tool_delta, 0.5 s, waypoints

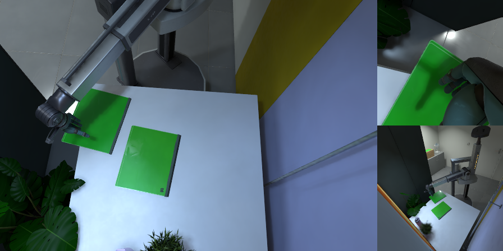R -355 1199 415, 66 75 -11, -64 63 43, 78, tips 15 -3 122, 21 94 122, 4 87 123, -12 87 119, -28 90 104. Camera 2030, 9 93 36, 100 -9 0

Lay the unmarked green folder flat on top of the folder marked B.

R454593450536495479469t500520500i500486501m500488500r500489500l500489503
